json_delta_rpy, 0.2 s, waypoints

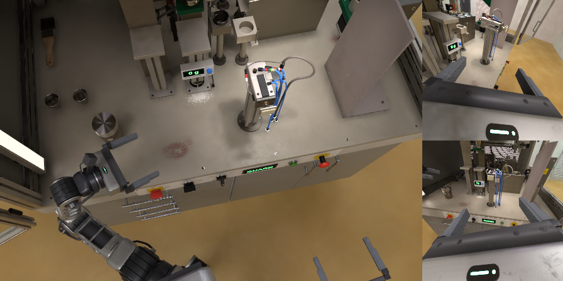R 346 -167 1345, 61 78 -15, 78 -56 27, 110. L 288 368 1299, 88 -41 -23, -43 -90 -2, 110. Camera 153 63 2218, 28 18 -94, 55 -83 0

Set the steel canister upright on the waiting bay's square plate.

{"right": {"position": {"x": 0.1, "y": 0.0, "z": 0.0}}, "left": {"position": {"x": 3.5, "y": 41.6, "z": -27.0}, "rotation": {"roll": 0.7, "pitch": 5.0, "yaw": 8.5}}}
